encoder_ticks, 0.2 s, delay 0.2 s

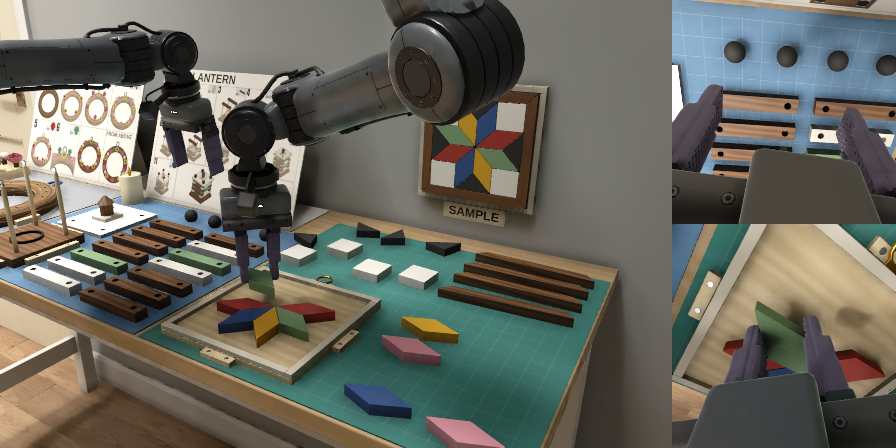R joints 2 34 -65 109 -54 -71 77, 145 -101 857, 0 0 -100, 70 -72 0, 32. L joints -22 7 -12 118 -4 -86 11, 326 186 940, 16 -1 -99, -11 -99 0, 94. Torso joints 788. Base. Camera -453 -603 1219, 80 49 -35, 52 -85 -1
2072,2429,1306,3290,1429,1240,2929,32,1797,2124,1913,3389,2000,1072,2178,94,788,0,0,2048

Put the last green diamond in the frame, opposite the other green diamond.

2082,2435,1289,3284,1454,1248,2918,22,1797,2124,1914,3388,2000,1073,2178,94,788,0,0,2048
